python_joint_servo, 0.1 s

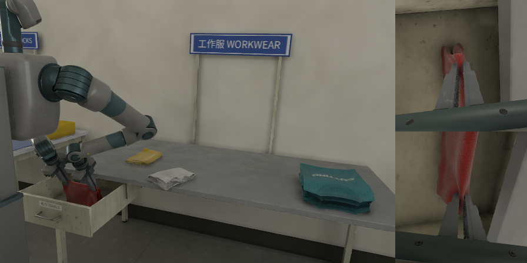R joints 62 15 -128 125 -163 93 39, 392 -58 757, 49 0 -87, 87 0 49, 9. L joints 60 25 -127 128 11 -90 33, 392 114 756, 49 0 -87, 87 0 49, 9. Torso joints 796. Base. Camera -726 -924 1375, 94 27 -22, 28 -96 5
right.servo_j([1.085, 0.267, -2.227, 2.176, -2.847, 1.617, 0.675])
right.gripper.move(0.009)
left.servo_j([1.050, 0.443, -2.210, 2.239, 0.189, -1.579, 0.582])
left.gripper.move(0.009)
torso.move(0.796)
base.move(0.000, 0.000, 0.000)

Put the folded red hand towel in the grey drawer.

right.servo_j([1.058, 0.272, -2.215, 2.187, -2.795, 1.590, 0.668])
right.gripper.move(0.005)
left.servo_j([1.025, 0.448, -2.201, 2.253, 0.246, -1.555, 0.575])
left.gripper.move(0.006)
